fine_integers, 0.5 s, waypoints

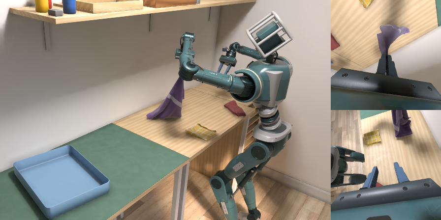R 402 -155 1069, -2 66 -75, 100 3 0, 45. L 494 190 1144, 25 -13 -96, 73 67 9, 4. Base. Camera -640 1728 1723, 57 -71 -41, -76 -65 6
40184,-15451,106856,-17717,-18342,-6663,4489,49410,19017,114433,11657,26083,-324,385,0,0,0

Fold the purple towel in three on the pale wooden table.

39548,-13210,109027,-16233,-17126,-8028,4489,41886,9782,122734,14646,25163,-2667,36,-3,8,-1
